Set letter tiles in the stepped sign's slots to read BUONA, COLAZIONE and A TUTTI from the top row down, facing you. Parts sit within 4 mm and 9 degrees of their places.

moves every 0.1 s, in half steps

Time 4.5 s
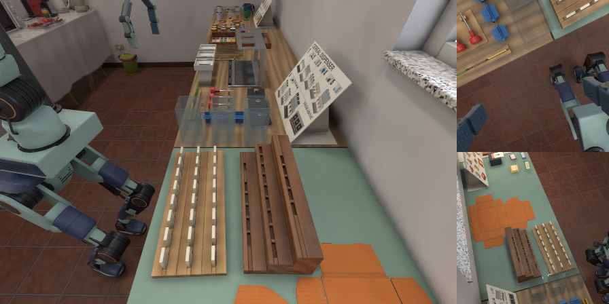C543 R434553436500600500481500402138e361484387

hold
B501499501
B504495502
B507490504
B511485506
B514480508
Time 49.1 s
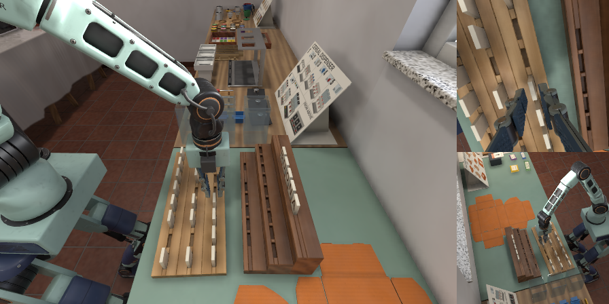C543 R490623337500600500600500505022e428496313

R500546500
R500534500
R500518502
R500506500
hold
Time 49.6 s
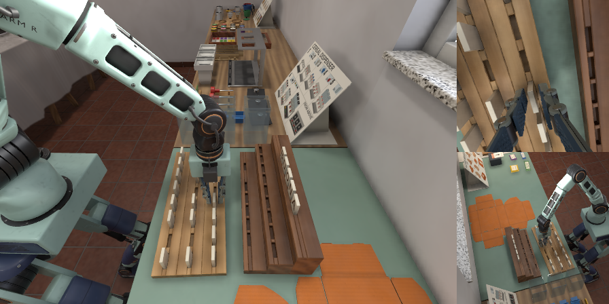C543 R490631338499600500600501505022e433499313

hold
R500500500500500500478
hold
hold
hold
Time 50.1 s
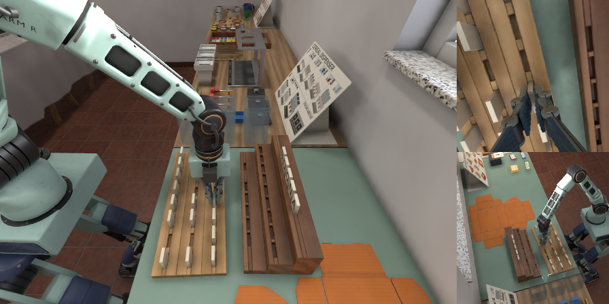C543 R490631337500600500600500505007e433499313

hold
hold
R500496500
R500480500
R503462504
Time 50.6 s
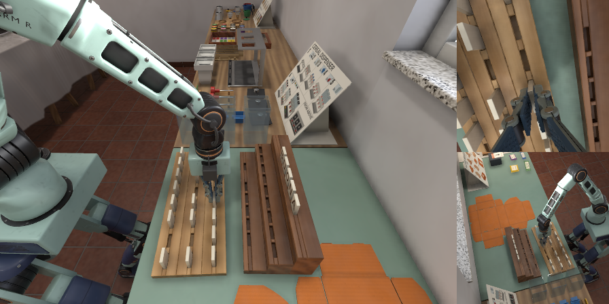C543 R490628337500600500600500505006e432498313

R515448523
R530446547500502500500
R544452564
R550460575500502500500
R556464580
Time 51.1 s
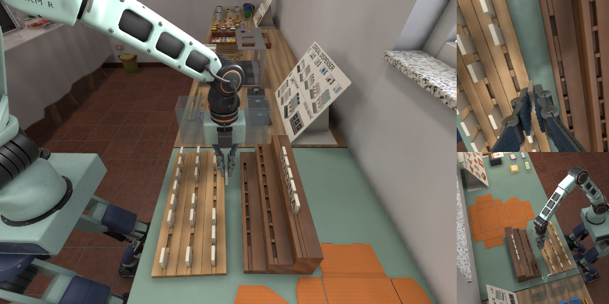C543 R501615353499600500600501504006e433498318

R556468580500502500500
R558472582502504500500
R560474582
R562480581502502498500
R563488579500502498500
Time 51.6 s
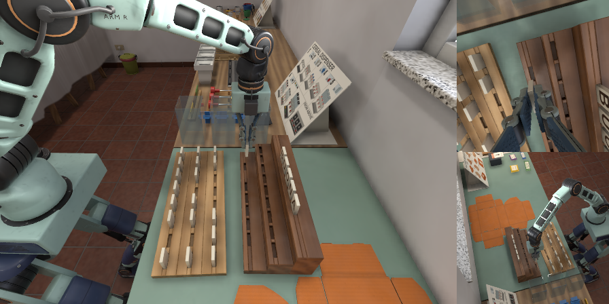C543 R515608373499600500600501502006e446508328

R564504570500502498500
R559520557502502498500
R544532534502502498500
R526534515
R511522504
